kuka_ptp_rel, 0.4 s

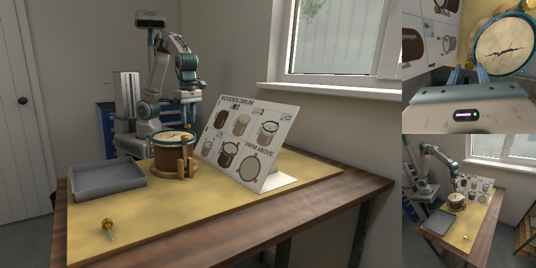R joints -17 19 -42 100 14 66 155, 511 -132 1054, 1 0 -100, -6 -100 0, 36. Torso joints 482. Base. Camera 1157 -790 1252, -64 72 -27, 75 66 0

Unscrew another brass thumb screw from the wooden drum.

PTP_REL {A1 0.32, A2 0.67, A3 0.33, A4 2.46, A5 0.73, A6 -2.92, A7 -0.91}
GRIP(13.3)
